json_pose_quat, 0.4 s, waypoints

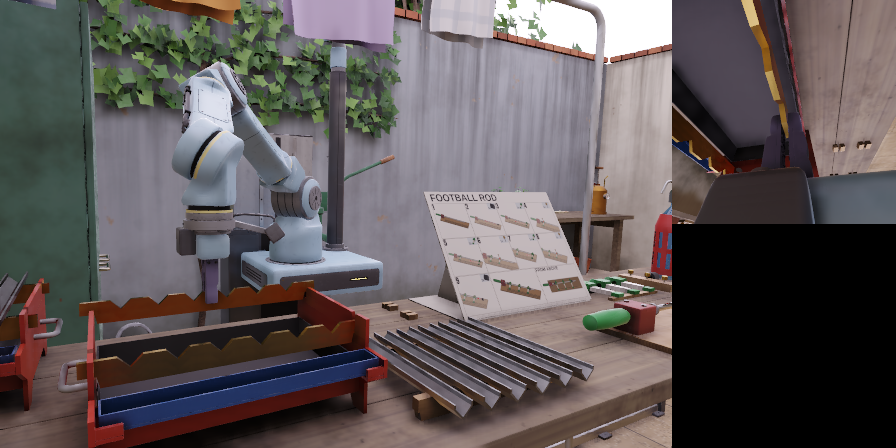R 570 -342 128, 1 0 -100, -100 -1 -1, 5. Camera 1198 -473 295, -88 46 -10, 46 89 2
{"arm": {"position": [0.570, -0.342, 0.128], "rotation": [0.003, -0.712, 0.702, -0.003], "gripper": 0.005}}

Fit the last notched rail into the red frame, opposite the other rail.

{"arm": {"position": [0.570, -0.341, 0.117], "rotation": [-0.002, -0.709, 0.706, -0.001], "gripper": 0.000}}
